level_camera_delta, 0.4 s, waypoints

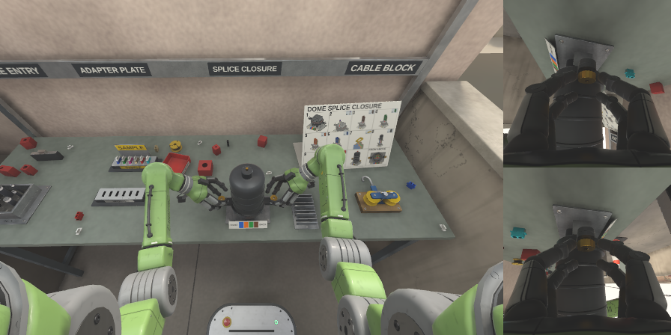R 83 695 399, -65 74 -15, 21 -1 -98, 31, tips 19 -23 147, 18 23 147, -18 23 147, -18 -23 147. L -111 695 399, 65 74 14, -22 0 98, 30, tips 18 23 146, 18 -23 147, -18 -23 146, -18 23 147. Base. Head 0 52. Camera 1600, 0 79 61, 100 0 0

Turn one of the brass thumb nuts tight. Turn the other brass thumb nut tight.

R501500500500500500488t500505500i500493500m500493500r500507500 L499501499500500500489t500495500i500505500m500506500r500492500 B500500500
